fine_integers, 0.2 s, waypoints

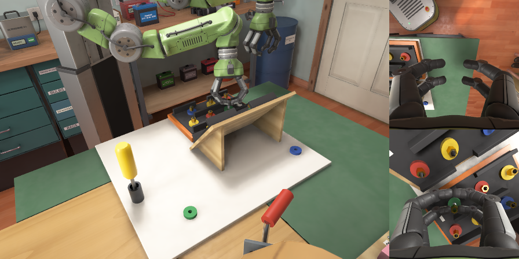R 482 -2 68, 15 -27 -95, -87 -49 0, 0, tips 18 -9 130, 18 4 130, -18 13 131, -18 -13 131. L 507 243 156, 0 0 -100, 51 86 0, 30, tips 18 23 131, 18 -23 131, -18 -22 130, -18 23 131. Base. Camera 778 -715 529, -43 69 -59, 88 48 -7
48236,-192,6811,25502,-14879,4083,0,1841,-881,13032,1842,430,13030,-1842,1290,13054,-1842,-1258,13065,50699,24259,15633,8265,30296,-41,2972,1842,2285,13070,1842,-2287,13065,-1842,-2242,13039,-1842,2299,13053,0,0,0

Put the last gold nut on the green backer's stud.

48321,-215,5544,25471,-14949,3991,0,1841,-619,12971,1842,232,12926,-1842,938,12912,-1842,-963,12858,50681,24207,15651,8292,30376,5,2981,1842,2298,13076,1842,-2283,13129,-1842,-2344,13111,-1842,2296,13119,-1,-20,-2
